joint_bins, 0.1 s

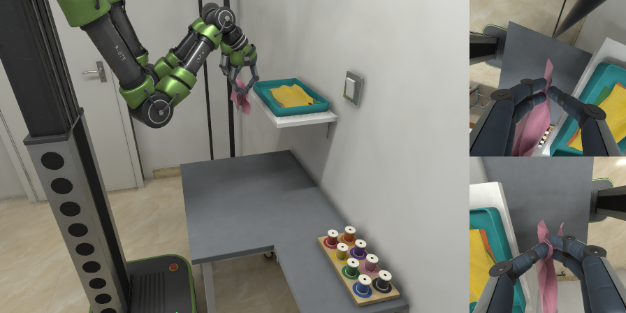R joints -31 15 118 -20 -96 -158, 507 -12 436, 0 -1 -100, -100 1 0, 0, tips 0 -7 143, 12 9 145, -12 9 146. L joints -8 8 127 -15 -97 -164, 509 189 435, 0 1 -100, 97 25 0, 0, tips 0 8 144, 12 -9 146, -12 -8 146. Torso joints 844. Base. Camera 263 -1042 777, 17 85 -50, 98 -21 -3

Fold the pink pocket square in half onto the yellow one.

129 129 127 128 128 127 0 128 128 128 128 128 128 128 128 128 128 130 127 128 128 128 0 128 128 128 128 128 128 128 128 128 128 128 128 128
